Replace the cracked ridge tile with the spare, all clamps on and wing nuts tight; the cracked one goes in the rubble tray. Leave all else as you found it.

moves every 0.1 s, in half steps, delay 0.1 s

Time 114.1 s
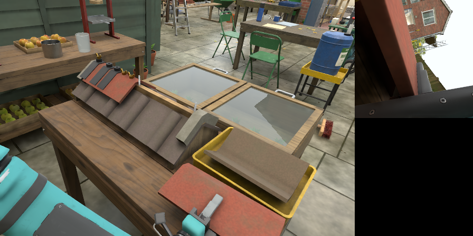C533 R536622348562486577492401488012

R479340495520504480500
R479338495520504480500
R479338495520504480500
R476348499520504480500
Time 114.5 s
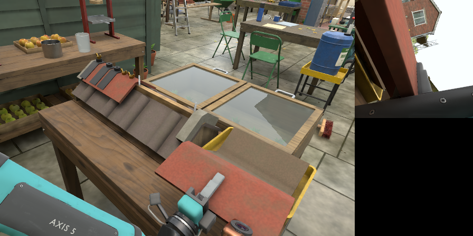C533 R533599347563475574484403481012

R473360510519502481500
R466384537516502485500
R458410568514502488500
R449440607
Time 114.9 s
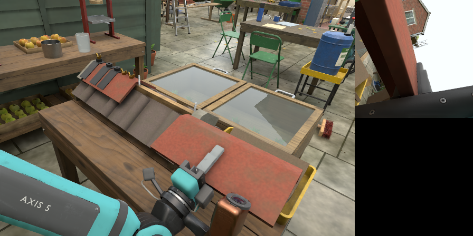C533 R530580349563466570478406474012

R443464635
R439480654
R436488661
R435490663
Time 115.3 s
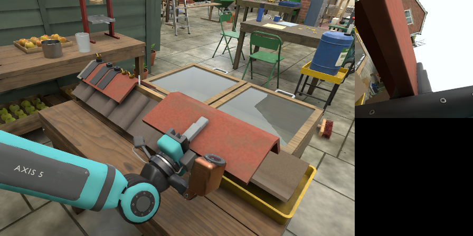C533 R522575369563464568476407472012

R435492663
R435490663
R434490665
R434490665
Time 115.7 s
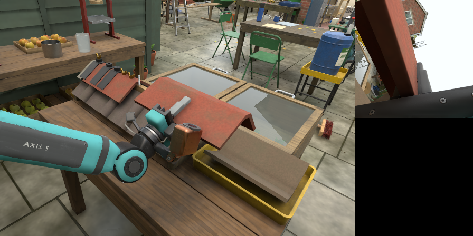C533 R513575394563464568476407472012

R434490665
R435492663
R435492663
R434490665
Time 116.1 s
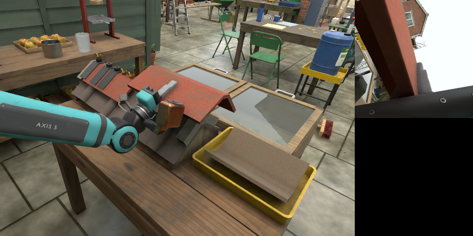C533 R503575419563464568477407472012

R435490663
R438496658
R445506643
R457532605
